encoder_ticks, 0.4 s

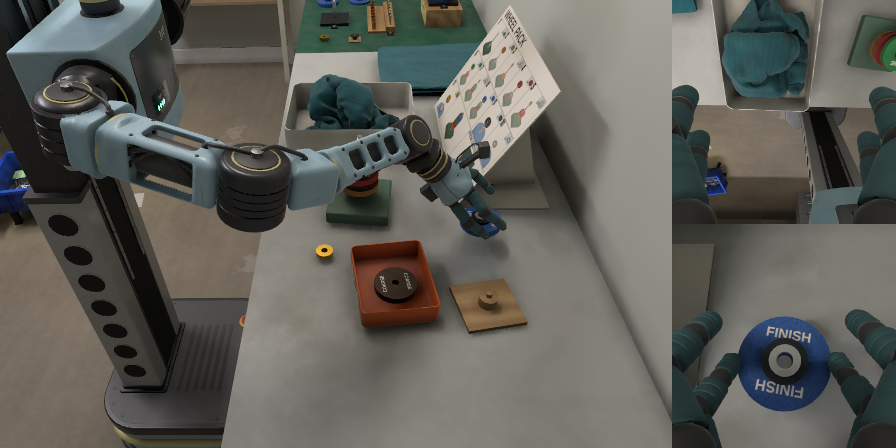R joints 81 26 -96 74 -137 54 -22, 702 -126 76, 71 -1 -71, -1 -100 0, 83, tips 18 -50 131, 19 49 131, -19 42 134, -19 -41 134. L joints 147 33 -127 76 -47 103 -58, 479 232 397, 0 0 -100, 0 -100 0, 112, tips 19 66 131, 19 -66 131, -19 -66 131, -19 66 131. Torso joints 651. Base. Camera 456 -877 716, -3 75 -66, 100 1 -3
2971,2341,956,2886,486,2657,1793,83,18,-50,131,19,49,131,-19,42,134,-19,-41,134,3723,2427,605,2907,1516,3216,1383,112,19,66,131,19,-66,131,-19,-66,131,-19,66,131,651,0,0,2048

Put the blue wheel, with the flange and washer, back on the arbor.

3031,2378,952,3026,504,2750,1843,83,18,-49,131,19,50,131,-19,31,134,-19,-30,133,3724,2426,605,2906,1516,3217,1383,112,19,66,131,19,-66,131,-19,-66,131,-19,66,131,651,0,0,2048
